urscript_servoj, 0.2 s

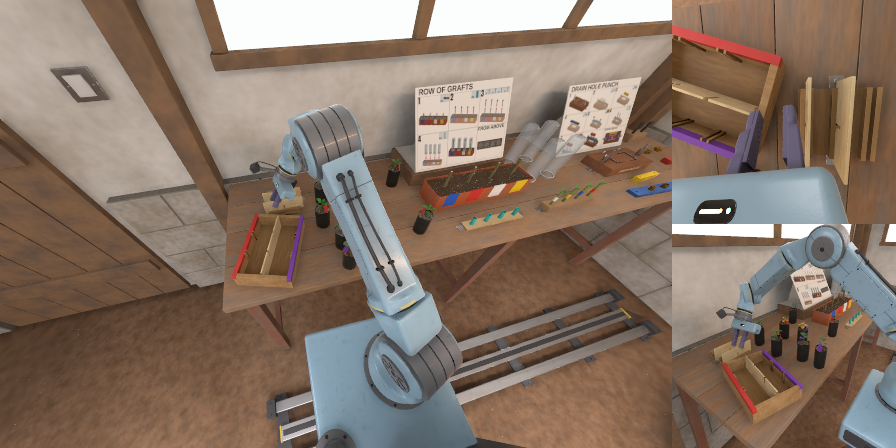R joints -21 43 -12 86 29 73 42, 601 244 101, -12 55 -83, 98 19 -1, 24. Torso joints 450. Camera 14 167 633, 62 -15 -77, -23 -97 0
servoj([-0.3653, 0.7572, -0.2039, 1.5005, 0.5072, 1.2802, 0.7410])
rq_move(170)
set_torso([0.450])

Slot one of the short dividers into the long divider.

servoj([-0.3622, 0.7702, -0.2279, 1.4845, 0.5799, 1.2378, 0.8104])
